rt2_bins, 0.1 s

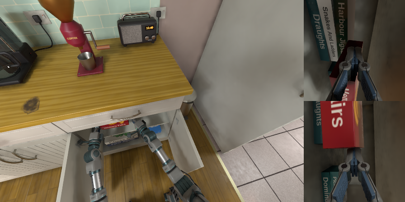R 763 24 179, 88 46 -11, 13 -1 99, 0. L 765 247 179, 98 -12 -14, 14 -1 99, 0. Base. Head -15 53. Camera 318 -18 937, 58 -16 -80, -26 -97 0

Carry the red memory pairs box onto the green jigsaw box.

0 128 128 128 128 128 128 255 128 128 128 128 128 128 255 150 128 128 128 128
